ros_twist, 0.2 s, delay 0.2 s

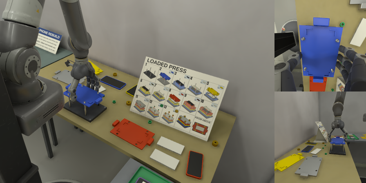R 402 27 105, -2 0 -100, 99 -11 -2, 113, tips 0 -71 176, 30 65 178, 0 65 178, -30 65 178. Base. Camera -333 -577 794, 75 31 -58, 43 -90 7

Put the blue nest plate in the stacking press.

twist: {linear: {x: -0.001, y: 0.001, z: -0.020}, angular: {x: 0.00, y: 0.00, z: 0.00}}
gripper: {position: 0.098}
thumb: {thumb_x: 0.000, thumb_y: 0.000, thumb_z: 0.000}
index: {index_x: 0.000, index_y: 0.000, index_z: 0.000}
middle: {middle_x: 0.000, middle_y: 0.000, middle_z: 0.000}
ring: {ring_x: 0.000, ring_y: 0.000, ring_z: 0.000}
cmd_vel: {linear: {x: 0.000, y: 0.000}, angular: {z: 0.00}}
